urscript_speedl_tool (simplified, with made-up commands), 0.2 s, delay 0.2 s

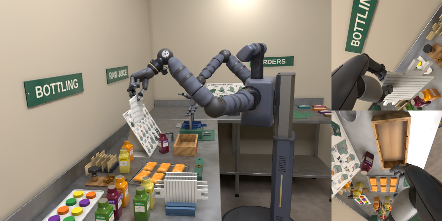R 92 314 1612, -76 14 -63, 27 96 -11, 96, tips 15 -24 117, 21 117 117, 4 118 119, -12 119 114, -28 115 94. L -135 178 1118, -17 87 -46, 97 7 -21, 0, tips 13 -40 124, 23 -54 125, 7 -55 126, -10 -43 56, -22 -42 51. Base. Camera 1414, -1 21 98, 100 5 0

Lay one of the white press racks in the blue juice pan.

right: speedl(in_tool([0.000, 0.000, 0.000, 0.00, 0.00, 0.00]), a=5)
right: rq_move(0)
right: set_thumb([0.000, 0.000, 0.000])
right: set_index([0.000, 0.000, 0.000])
right: set_middle([0.000, 0.000, 0.000])
right: set_ring([0.000, 0.000, 0.000])
right: set_little([0.000, 0.000, 0.000])
left: speedl(in_tool([0.163, -0.060, -0.093, 0.47, 0.12, 0.79]), a=5)
left: rq_move(255)
left: set_thumb([0.000, 0.000, 0.000])
left: set_index([0.000, 0.000, 0.000])
left: set_middle([0.000, 0.000, 0.000])
left: set_ring([0.000, 0.000, 0.000])
left: set_little([0.000, 0.000, 0.000])
set_base([0.000, 0.000, 0.00])
